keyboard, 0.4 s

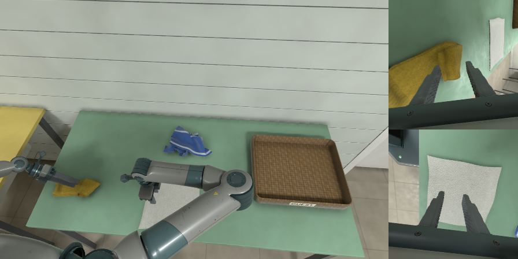R -197 1047 389, 0 100 -1, 11 1 99, 40. L -635 1163 502, 75 65 -9, 65 -76 -7, 57. Base. Camera 1228, -1 81 58, 100 2 0

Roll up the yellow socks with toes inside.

L> d24 r13 s4 i6 e4 j24
